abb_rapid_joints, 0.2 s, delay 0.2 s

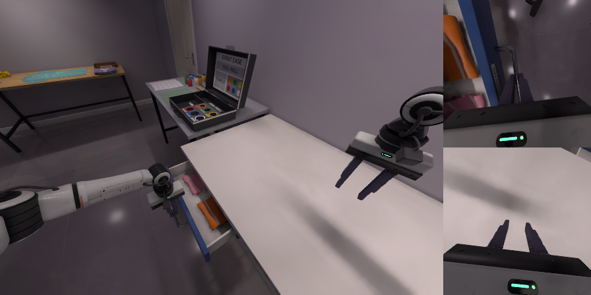R joints 123 72 -122 109 -81 87 -101, 411 -382 1001, 0 0 -100, 71 70 0, 46. L joints 62 36 -91 79 -110 70 -99, 478 218 722, -2 2 -100, -55 84 2, 12. Torso joints 397. Base. Head 0 40. Camera 154 0 1375, 77 0 -64, 0 -100 0
T_ROB_R: MoveAbsJ [122.9,71.9,-121.7,108.5,-80.9,86.8,-100.8], vmax, fine, tool0;
T_ROB_R: g_MoveTo 45.5;
T_ROB_L: MoveAbsJ [61.6,35.7,-91.1,79.1,-110.2,70.1,-99.4], vmax, fine, tool0;
T_ROB_L: g_MoveTo 11.8;
Set_torso [396.7];
Set_base [0.0,0.0,0.0];
Set_head [0.0,40.0];

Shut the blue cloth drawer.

T_ROB_R: MoveAbsJ [122.8,71.9,-121.7,108.4,-80.9,86.8,-100.9], vmax, fine, tool0;
T_ROB_L: MoveAbsJ [62.6,27.5,-90.6,70.8,-109.3,71.2,-100.5], vmax, fine, tool0;
T_ROB_L: g_MoveTo 7.9;
